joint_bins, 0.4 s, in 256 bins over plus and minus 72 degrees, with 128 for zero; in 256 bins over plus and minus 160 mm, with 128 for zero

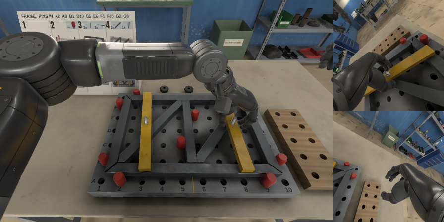R joints 115 74 -72 111 77 -97 49, 457 -391 232, 1 0 -100, 96 -29 0, 40, tips 15 19 124, 24 74 125, 6 74 126, -10 40 66, -21 39 59. L joints 108 3 -95 86 107 -47 -11, 417 -194 81, 1 -4 -100, 1 100 -4, 38, tips 15 -20 125, 24 -74 126, 6 -73 126, -10 -42 58, -22 -40 53. Torso joints 208. Base. Head 0 41. Camera 141 -3 442, 67 0 -74, 0 -100 0

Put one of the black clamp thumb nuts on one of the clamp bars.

128 128 128 128 128 128 128 104 128 128 128 128 128 128 128 128 128 128 128 128 128 128 128 131 128 129 127 131 126 127 104 128 127 128 128 128 128 128 128 128 128 129 132 127 128 129 128 128 128 128 128 128
